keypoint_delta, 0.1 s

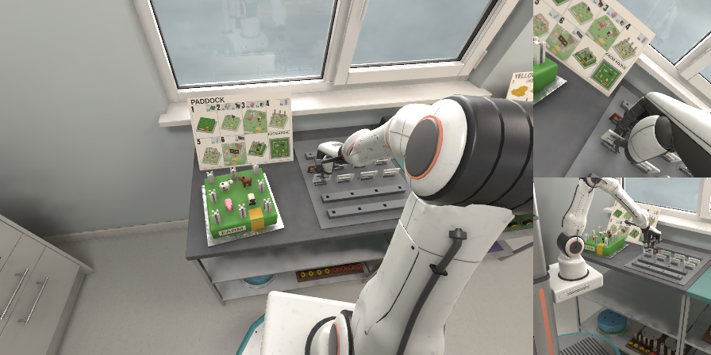R 222 676 593, 0 100 0, -15 0 99, 0, tips 21 57 176, 34 76 178, 9 77 178, -14 57 88, -30 56 79. Base. Camera 744, 0 76 65, 100 0 0

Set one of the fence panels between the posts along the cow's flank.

R490462500502500500502500500t501509497i499495498m500496498r500500496l500501497 B500500500
